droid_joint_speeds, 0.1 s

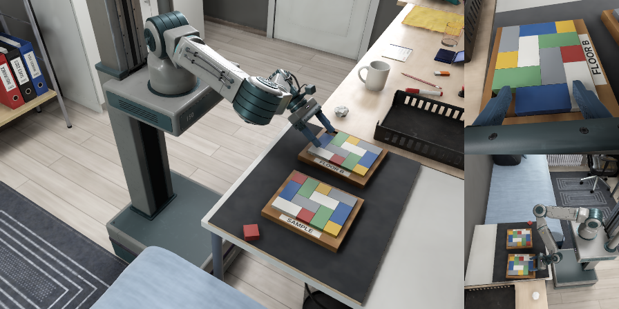R joints 22 92 60 130 -159 98 -56, 511 183 58, 81 -7 -58, -8 -100 0, 81. Torso joints 558. Base. Camera 797 -791 852, -41 62 -67, 84 55 0

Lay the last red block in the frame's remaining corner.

[-0.07, -0.34, 0.08, 0.14, 0.31, -0.03, 0.15, 0.19, -0.006, 0.000, 0.000, 0.00]
